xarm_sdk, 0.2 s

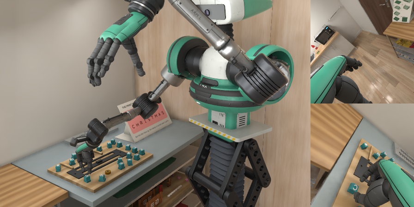R 471 -304 70, -2 6 -100, 23 -97 -7, 15, tips 15 26 124, 15 68 125, 6 44 75, -10 40 66, -21 39 59. L 562 248 575, 0 0 -100, -100 0 0, 96, tips 15 12 123, 21 -106 124, 4 -106 125, -13 -107 122, -28 -104 102. Base. Camera 875 902 728, -51 -81 -29, -84 54 -3
right.set_servo_cartesian([470.7, -304.2, 70.3, -176.1, 0.4, 13.6])
right.set_gripper_position(132)
right.move_thumb(14.8, 25.9, 124.4)
right.move_index(15.3, 67.7, 125.3)
right.move_middle(5.8, 43.8, 74.7)
right.move_ring(-9.7, 39.9, 65.7)
right.move_little(-21.4, 39.4, 59.5)
left.set_servo_cartesian([561.8, 248.1, 574.6, 179.9, -0.2, -90.0])
left.set_gripper_position(850)
left.move_thumb(15.1, 12.0, 123.1)
left.move_index(21.1, -105.7, 124.2)
left.move_middle(4.0, -106.2, 125.3)
left.move_ring(-12.5, -106.9, 121.5)
left.move_little(-28.1, -104.4, 102.2)
base.move(0.0, 0.0, 0.0)

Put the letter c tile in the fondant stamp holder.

right.set_servo_cartesian([473.7, -303.7, 53.0, -176.1, 0.4, 13.6])
right.set_gripper_position(136)
right.move_thumb(14.8, 25.5, 124.8)
right.move_index(15.0, 68.2, 125.3)
right.move_middle(5.7, 43.7, 74.7)
right.move_ring(-9.8, 40.1, 65.4)
right.move_little(-21.2, 39.4, 59.5)
